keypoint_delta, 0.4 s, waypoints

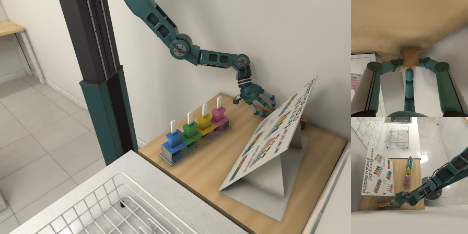R 390 597 862, 74 64 -19, 60 -51 62, 22, tips 0 -24 151, 20 12 151, -9 5 147. Base. Camera 1549, -3 59 81, 100 5 0

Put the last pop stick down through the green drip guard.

R510499499506493506489508486t500510496i488492495m502498499 B500500500
